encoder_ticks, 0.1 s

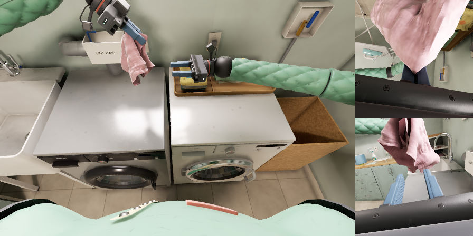R joints 66 47 -88 109 0 39 -117, 658 13 280, -17 98 10, 98 16 7, 38. L joints 78 57 -70 123 111 -66 148, 634 113 419, -5 -66 -75, 100 -7 0, 2. Torso joints 826. Base. Head 0 56. Camera 135 1 722, 55 0 -83, 0 -100 0
2797,2583,1042,3284,2050,2497,718,38,2940,2694,1257,3445,3313,1298,3735,2,826,0,0,2048,2049,2685

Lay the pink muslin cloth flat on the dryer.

2763,2583,1063,3309,2060,2447,684,38,2957,2697,1244,3467,3272,1329,3814,2,828,0,0,2048,2049,2685
